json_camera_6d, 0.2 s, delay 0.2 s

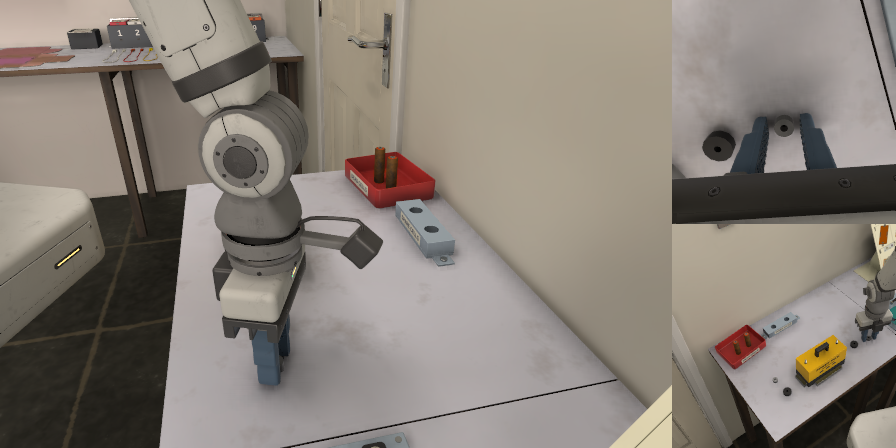R -61 133 479, 0 87 49, -15 48 -86, 29. Base. Camera 1182, -1 -87 -49
{"arm": {"position": [-0.061, 0.133, 0.479], "rotation": [0.989, 0.074, -0.132, -0.151, 0.483, -0.863], "gripper": 0.029}, "base": [0.000, 0.000, 0.000]}

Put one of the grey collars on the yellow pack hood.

{"arm": {"position": [-0.061, 0.133, 0.479], "rotation": [0.989, 0.073, -0.132, -0.151, 0.483, -0.863], "gripper": 0.000}, "base": [0.000, 0.000, 0.000]}
